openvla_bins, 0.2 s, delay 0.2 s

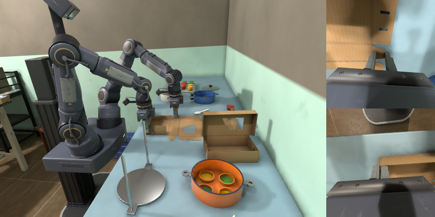R -77 104 902, 7 92 39, 14 -39 91, 2. L 72 33 1068, 8 86 51, 14 -51 85, 23. Base. Camera 457, -6 -92 -38

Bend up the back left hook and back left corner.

128 128 128 127 128 128 0 128 131 128 116 128 130 54 128 128 128
